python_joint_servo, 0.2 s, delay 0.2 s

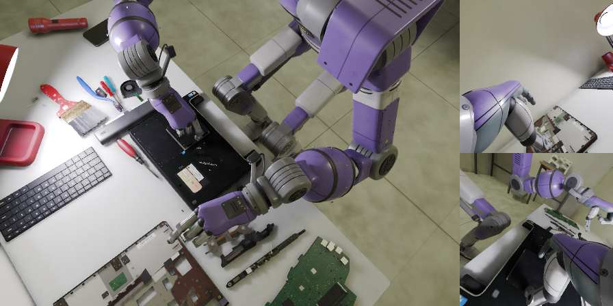R joints 82 45 -58 122 78 -69 -29, 400 -45 36, -12 -1 -99, -5 100 0, 43, tips 15 9 118, 15 89 118, 7 45 65, -10 42 58. L joints 36 26 1 131 20 -43 8, 576 204 125, 61 -13 -79, -77 16 -62, 51, tips 15 -2 124, 15 -92 125, 7 -44 74, -10 -41 66. Torso joints 100. Base. Camera 655 340 788, -35 -30 -89, -76 65 8
right.servo_j([1.425, 0.781, -1.021, 2.125, 1.361, -1.212, -0.514])
right.gripper.move(0.043)
right.move_thumb(0.015, 0.009, 0.118)
right.move_index(0.015, 0.089, 0.118)
right.move_middle(0.007, 0.045, 0.065)
right.move_ring(-0.010, 0.042, 0.058)
left.servo_j([0.621, 0.450, 0.019, 2.288, 0.357, -0.744, 0.140])
left.gripper.move(0.051)
left.move_thumb(0.015, -0.002, 0.124)
left.move_index(0.015, -0.092, 0.125)
left.move_middle(0.007, -0.044, 0.074)
left.move_ring(-0.010, -0.041, 0.066)
torso.move(0.100)
base.move(0.000, 0.000, 0.000)

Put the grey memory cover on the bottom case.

right.servo_j([1.415, 0.777, -1.027, 2.113, 1.348, -1.206, -0.515])
right.gripper.move(0.028)
right.move_thumb(0.014, 0.014, 0.117)
right.move_index(0.016, 0.078, 0.117)
right.move_ring(-0.010, 0.041, 0.058)
left.servo_j([0.622, 0.450, 0.019, 2.287, 0.357, -0.745, 0.140])
left.move_thumb(0.016, -0.002, 0.124)
left.move_index(0.015, -0.093, 0.126)
left.move_middle(0.007, -0.043, 0.073)
